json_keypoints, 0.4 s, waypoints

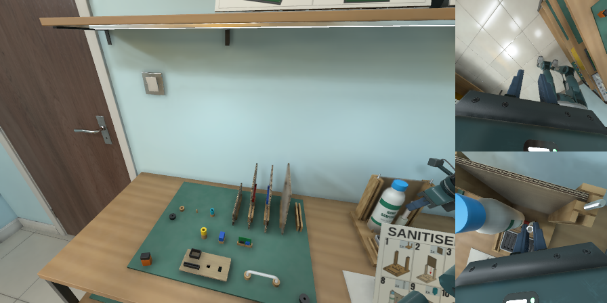R 292 -780 147, 42 -4 -91, -9 -100 0, 10. L 308 350 376, 0 0 -100, 0 -100 0, 31. Base. Head -24 30. Camera 112 -36 623, 79 -35 -50, -41 -91 0
{"right": {"points": [242.0, -775.5, 256.2, 293.6, -765.3, 147.2, 290.8, -795.5, 147.3]}, "left": {"points": [307.5, 349.9, 496.5, 307.7, 325.1, 376.3, 307.7, 375.8, 376.6]}, "base": [0.0, 0.0, 0.000], "head": [-0.419, 0.524]}

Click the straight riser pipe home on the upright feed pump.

{"right": {"points": [242.8, -775.8, 244.4, 293.3, -770.2, 135.2, 291.4, -790.5, 135.2]}, "left": {"points": [307.7, 349.6, 496.1, 307.8, 324.8, 376.0, 307.8, 375.5, 376.3]}, "base": [-0.1, -0.1, 0.000], "head": [-0.417, 0.527]}
